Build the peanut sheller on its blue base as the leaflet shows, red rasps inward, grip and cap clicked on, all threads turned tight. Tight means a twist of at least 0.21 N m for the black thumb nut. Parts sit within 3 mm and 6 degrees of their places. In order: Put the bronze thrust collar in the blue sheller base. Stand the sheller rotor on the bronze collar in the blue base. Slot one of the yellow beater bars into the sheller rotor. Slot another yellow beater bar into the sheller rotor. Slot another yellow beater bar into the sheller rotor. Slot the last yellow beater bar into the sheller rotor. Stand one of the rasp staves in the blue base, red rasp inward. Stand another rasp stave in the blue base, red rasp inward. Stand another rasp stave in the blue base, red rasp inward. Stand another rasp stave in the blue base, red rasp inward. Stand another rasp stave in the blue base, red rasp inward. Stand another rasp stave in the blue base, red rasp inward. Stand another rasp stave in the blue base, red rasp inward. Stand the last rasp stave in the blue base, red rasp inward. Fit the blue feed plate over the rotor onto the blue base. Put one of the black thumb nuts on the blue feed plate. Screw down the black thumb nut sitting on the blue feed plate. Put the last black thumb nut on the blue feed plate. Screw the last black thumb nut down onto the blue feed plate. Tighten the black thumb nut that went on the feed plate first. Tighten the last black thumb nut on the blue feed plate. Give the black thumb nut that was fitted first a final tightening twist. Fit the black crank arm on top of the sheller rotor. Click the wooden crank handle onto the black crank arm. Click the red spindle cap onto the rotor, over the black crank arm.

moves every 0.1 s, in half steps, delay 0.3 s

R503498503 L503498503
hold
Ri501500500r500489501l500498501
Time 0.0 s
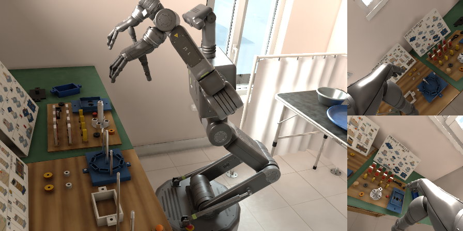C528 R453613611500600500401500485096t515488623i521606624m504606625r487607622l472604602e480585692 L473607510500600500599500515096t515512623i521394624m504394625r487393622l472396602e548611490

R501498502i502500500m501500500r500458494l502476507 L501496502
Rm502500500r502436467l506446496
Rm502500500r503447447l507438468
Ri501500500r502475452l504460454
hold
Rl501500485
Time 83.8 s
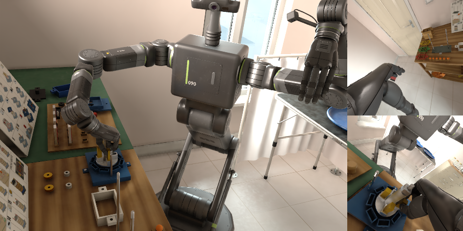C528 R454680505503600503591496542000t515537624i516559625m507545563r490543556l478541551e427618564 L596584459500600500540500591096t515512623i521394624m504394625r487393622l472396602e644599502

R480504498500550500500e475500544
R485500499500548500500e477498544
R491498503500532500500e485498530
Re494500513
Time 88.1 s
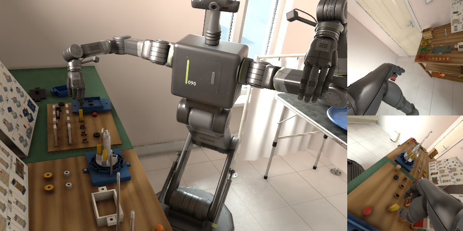C528 R407677594500600499534499406014t515526624i515567625m506544575r491540566l479539559e444630675 L596584460500600500540500592096t515512623i521394624m504394625r487393622l472396602e644600502

hold
hold
hold
hold
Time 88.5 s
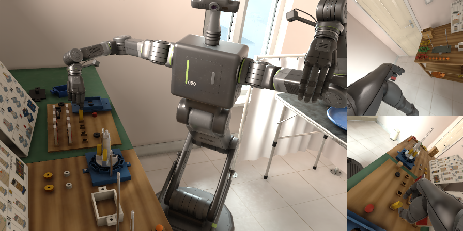C528 R407681594500600499534499406014t515526624i515567625m506544575r491540566l479539559e444630675 L596584459500600500540500591096t515512623i521394624m504394625r487393622l472396602e644599502

R499500498
R501500496
hold
R501498496
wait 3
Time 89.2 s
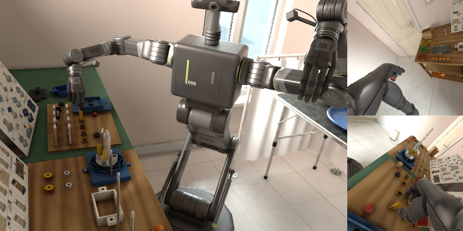C528 R407681594500600499534499406014t515526624i515567625m506544575r491540566l479539559e444630675 L596584459500600500540500591096t515512623i521394624m504394625r487393622l472396602e644599502

R499518496
R499536496502500499500
R499538496
R499526498
R499512498
hold
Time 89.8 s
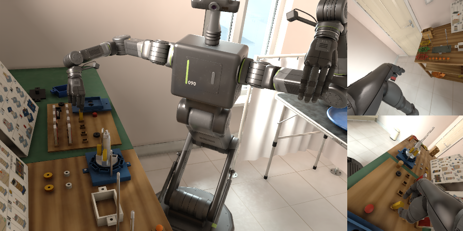C528 R407684593500600500534500406014t515526624i515567625m506544575r491540566l479539559e443630675 L596584459500600500540500591096t515512623i521394624m504394625r487393622l472396602e644599502

hold
Rt500502500i499498500
R499500498t500504500i500496500
hold
Rt500503500i500495500
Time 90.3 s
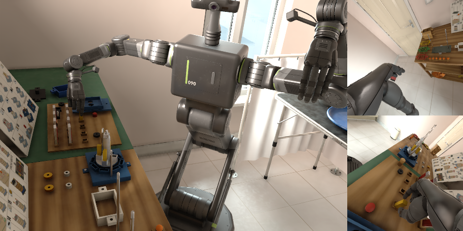C528 R407688593500600500534500406014t515526624i515567625m506544575r491540566l479539559e443630674 L596584459500600500540500591096t515512623i521394624m504394625r487393622l472396602e644599502

Rt500503500i500496500
Ri500496500
Rt500503500i501495500
Rt500503500i501495500
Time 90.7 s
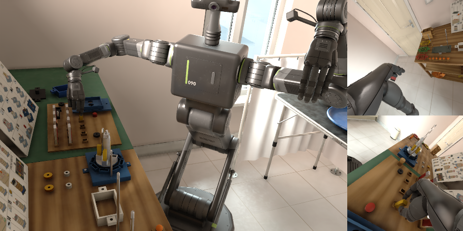C528 R407688593500600500534500406008t515530624i515562625m506543574r491540566l479539559e443630674 L596584459500600500540500591096t515512623i521394624m504394625r487393622l472396602e644599502

Rt500503500i501495500
Rt500499500i500499500
Rt501505499i501494498m500500499r500500499
Rt501511497i501489496m500500497r500500497l500500497
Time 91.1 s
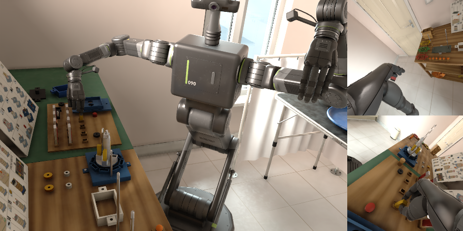C528 R407688593500600500534500406003t515533624i516558626m506543574r491540566l479539559e443630674 L596584459500600500540500591096t515512623i521394624m504394625r487393622l472396602e644599502

Rt501515495i502487494l501500497
Ri502488495m500500497r500500497
Rt501515495i502487495m500500497r500500497l501501498
Rt502514496m500500497l500500498
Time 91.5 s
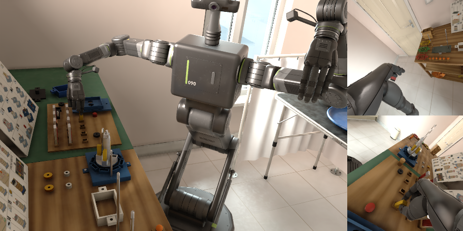C528 R407688593500600500534500406002t515533624i516556625m506544573r491540564l479539558e443630674 L596584459500600500540500591096t515512623i521394624m504394625r487393622l472396602e644599502

Rm500500497r499500497l500500498
Ri503486495m500500497r499500497l500500498
R499496498
R499490498m500500497r500501498l500501498
R501486497
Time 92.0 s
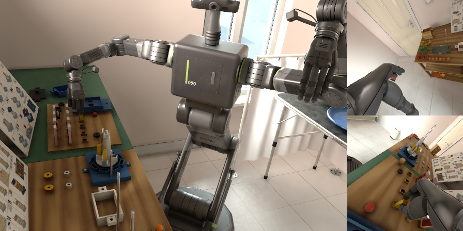C528 R407688593500600500534500406000t515534624i516556625m506544569r491540560l479540555e443630674 L596584459500600500540500591096t515512623i521394624m504394625r487393622l472396602e644599502

R502482499m500500497r500501498l500501498
R506474498500496500500
R515460493500488500500
R538450481500472500500m500501499r500502499l500501499e489496491
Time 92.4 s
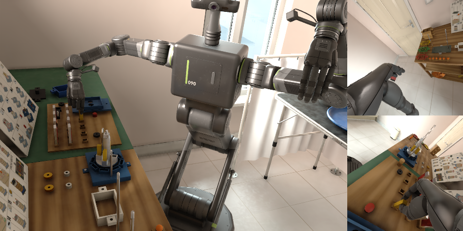C528 R407687593500600500534500406000t515535624i518556626m506544566r490541558l478541552e443630674 L595584459500600500540500591096t515512623i521394624m504394625r487393622l472396602e644599502

R570446464500448500500e474492479
R590446448500428500500e456488462
R600450439502416499500e435480440
R601454430502412499500
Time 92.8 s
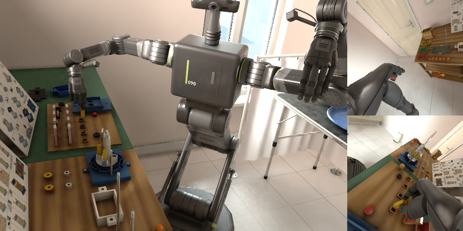C528 R410679592500600500542500409000t515535624i518556626m506544564r490541556l478541551e442629674 L595584460500600500540500591096t515512623i521394624m504394625r487393622l472396602e644599502

R595460424502410499500
R586462418499408498500t503513496
R579468414499408498500
R571470411500410500500e436434330
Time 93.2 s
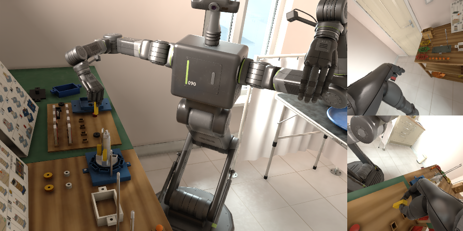C528 R430670581499600500583501445001t515535624i518556626m506545563r490543556l478542551e431625663 L596584459500600500540500592096t515512623i521394624m504394625r487393622l472396602e644600502

R565470404502408499500e459432311
R556472399502408499500e481436301
R546476394500410500500e507448303
R538478388497408499500e531456310
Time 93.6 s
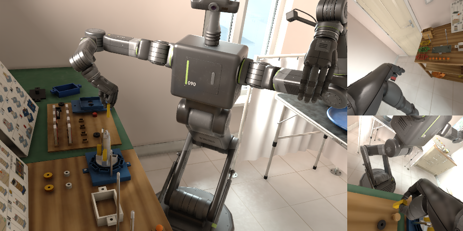C528 R446663564499600500600501506001t515534624i518556626m506545563r490543556l478542551e415614634 L595584459500600500540500591096t515512623i521394624m504394625r487393622l472396602e644599502

R530482384499408498500t504514496
R524486382500410500500
R516492378498412501500e583484345
R506504392498422501500e584482374
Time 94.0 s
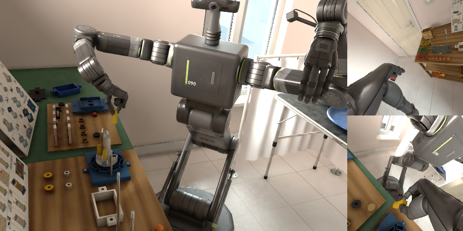C528 R455658542500600500576500565001t515534624i518556626m506545563r490543556l478542551e415602594 L595584459500600500540500591096t515512623i521394624m504394625r487393622l472396602e644599502

R500516420499442503500e570492413
R497536453497464503500e542510448
R495560480496484501500e518524473
R493568498
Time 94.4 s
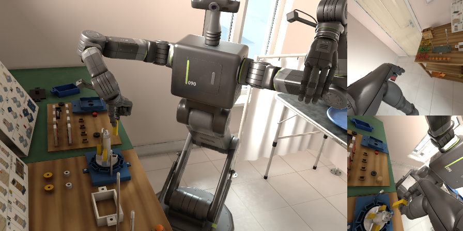C528 R459657518501600501525499597001t517535624i518556626m506545563r490543556l478542551e430599563 L596585458500600500540500591096t515512623i521394624m504394625r487393622l472396602e644599502

R494554502498500501500
R499536503
R501518502
R501508502
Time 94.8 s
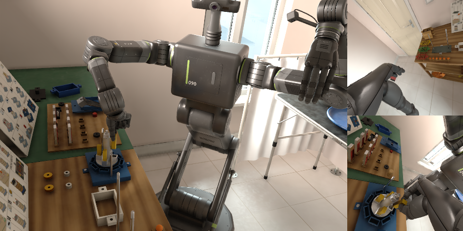C528 R459667511500600500509500600001t517535624i518556626m506545563r490543556l478542551e435603555 L596584459500600500540500591096t515512623i521394624m504394625r487393622l472396602e644599502

R499502503
R499502503
hold
hold
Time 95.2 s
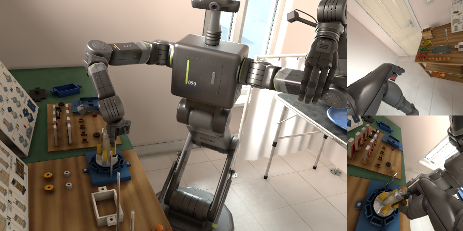C528 R458673511500600500509500600001t517535624i518556626m506545563r490543556l478542551e435606555 L596584459500600500540500591096t515512623i521394624m504394625r487393622l472396602e644599502

R499498503
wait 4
R498498507
hold
R497498505
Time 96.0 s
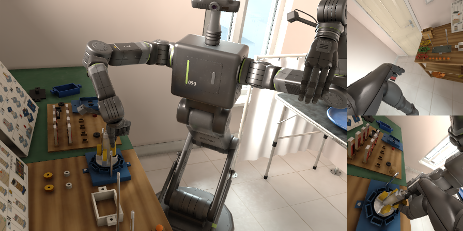C528 R458673511500600500509500600001t517535624i518556626m506545563r490543556l478542551e435606555 L596584459500600500540500591096t515512623i521394624m504394625r487393622l472396602e644599502

hold
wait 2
R499502503501490497500
R499504504502482493500
R501506504503484495500
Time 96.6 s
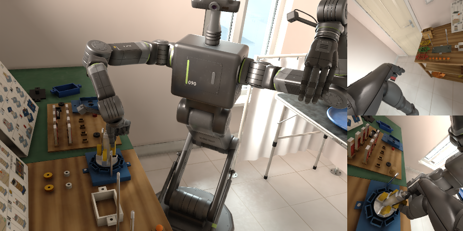C528 R458673512500600500509500600001t517535624i518556626m506545563r490543556l478542551e435606555 L596584459500600500540500591096t515512623i521394624m504394625r487393622l472396602e644599502

R501506504
R501506504
R501504504
R501502504
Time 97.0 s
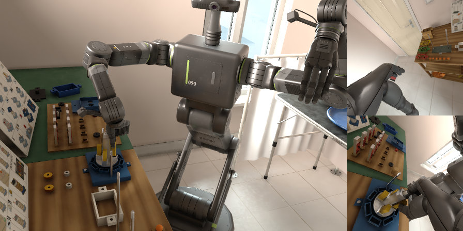C528 R458674512503600501500499600001t517535624i518556626m506545563r490543556l478542551e435607555 L596584459500600500540500591096t515512623i521394624m504394625r487393622l472396602e644599502

R501504504
R499510503
R496516501
Rt501514495
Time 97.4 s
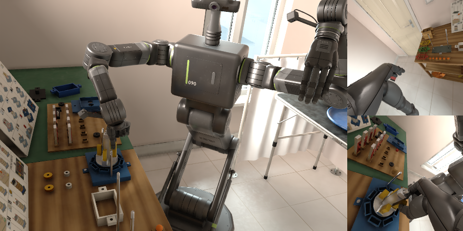C528 R459675512502600501500499600001t517535624i518556626m506545563r490543556l478542551e435608555 L596584459500600500540500591096t515512623i521394624m504394625r487393622l472396602e644599502

hold
hold
R501508502
R499516503t501510497i500489496
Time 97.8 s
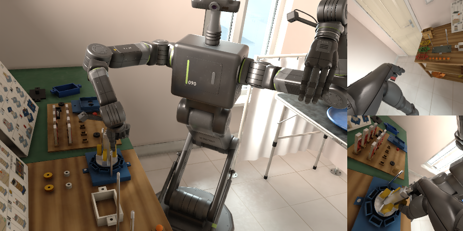C528 R459678512502600501500499600001t517535624i518556626m506545563r490543556l478542551e435609554 L596584459500600500540500591096t515512623i521394624m504394625r487393622l472396602e644599502

R499514503t500503499i500496499
Rt500499500i500501500
Ri501501500
Rt501498500i501502500
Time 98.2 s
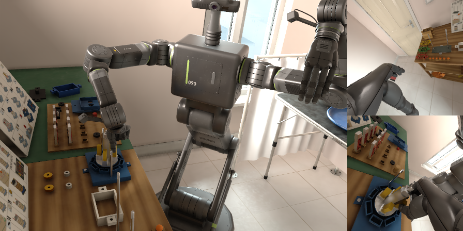C528 R459680512502600501500499600001t517535624i518556626m506545563r490543556l478542551e435610554 L596584459500600500540500591096t515512623i521394624m504394625r487393622l472396602e644599502

Rt500498500i500502500
Rt500496500i499506500m500500502r500499502l500499501
Rt499497500m500499505r500497503
Rt499499500i498504500m500500506r500498506l501498505
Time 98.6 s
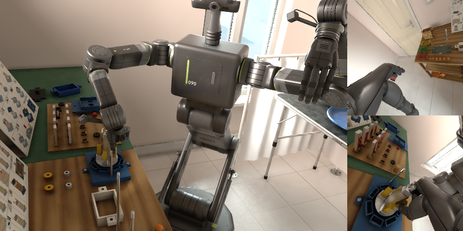C528 R459680512502600501500499600004t517533624i518558626m506545563r490543556l478542551e435610554 L596584459500600500540500591096t515512623i521394624m504394625r487393622l472396602e644599502

Rt499500500m500500503r500499504l501499503
Rm500498504r500500503l501499506
Rt499500500m500498504r500500502
Rm500500505r500500502l500499504
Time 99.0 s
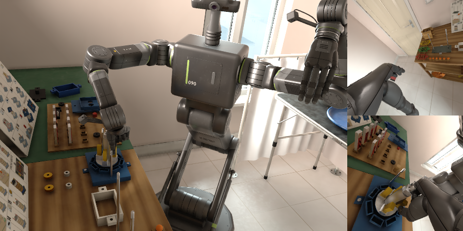C528 R459680512502600501500499600010t516529624i517564626m506544567r490540559l478541552e435610554 L596584459500600500540500591096t515512623i521394624m504394625r487393622l472396602e644599502

Rr500500502l500500502
R499494503m500501502r500500502e501488502
R499476503r500500502
R501454502r500500502
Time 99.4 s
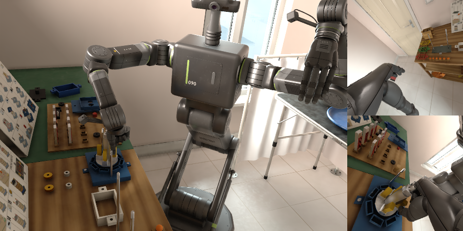C528 R459680512502600501500499600009t515530624i516564626m506542572r490540563l479539558e435610554 L596584459500600500540500591096t515512623i521394624m504394625r487393622l472396602e644599502

R501444504
R499448504
R499466503
hold
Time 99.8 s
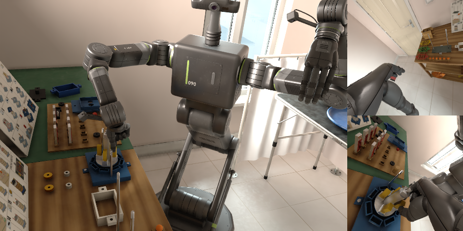C528 R459676512502600501500499600010t515530624i516564626m506543574r490540565l478540559e435607554 L596584459500600500540500592096t515512623i521394624m504394625r487393622l472396602e644599502

hold
hold
hold
Rt500499500i499502500m500500501
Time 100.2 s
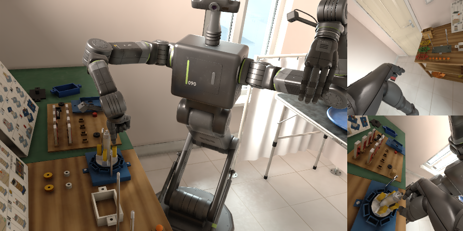C528 R459669512502600501500499600010t515530624i516564626m506543574r490540566l478540559e435604555 L596584459500600500540500591096t515512623i521394624m504394625r487393622l472396602e644599502

Rt500490502i500512502m499501510
Rt500476502i502526502m498514535
Rt500467500i506533499m497543548
Rt500467497i505528497m499557540
Ri506518496m502544517
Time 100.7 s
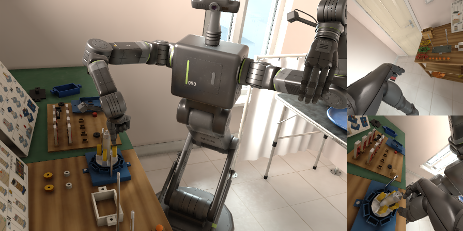C528 R459669512502600501500499600018t515525625i515571627m506543580r490540566l478540559e435604555 L596584459500600500540500591096t515512623i521394624m504394625r487393622l472396602e644599502

Rm503525502
Ri503503499m502512499
hold
hold
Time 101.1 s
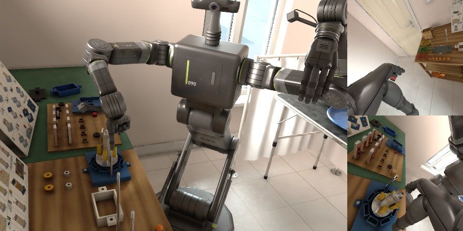C528 R459669512502600501500499600096t515489624i522604625m505597626r490540566l478540559e435604555 L596584459500600500540500591096t515512623i521394624m504394625r487393622l472396602e644599502

Rm500501500
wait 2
R490480508499506498500t500505501i500491501m500495500
R480464515500512500500t500510501i500485501m500489500
R470460523498520501500t500512501i500485501m500488500e478476529
R467466526498524501500t500514500i500488500m500488500
